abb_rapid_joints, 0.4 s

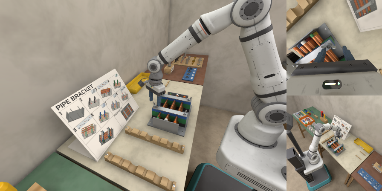R joints -18 24 107 -1 48 -57, 541 151 113, 1 0 -100, 97 -25 1, 56. Torso joints 491. Base. Camera 185 661 558, 55 -63 -54, -77 -64 -4
MoveAbsJ [-17.6,24.1,106.9,-0.6,48.4,-57.3], vmax, fine, tool0;
g_MoveTo 55.6;
Set_torso [490.7];
Set_base [0.0,0.0,0.0];

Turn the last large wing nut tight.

MoveAbsJ [-19.4,23.6,108.4,-0.2,47.7,-59.5], vmax, fine, tool0;
g_MoveTo 27.9;
Set_base [-0.2,0.0,0.0];
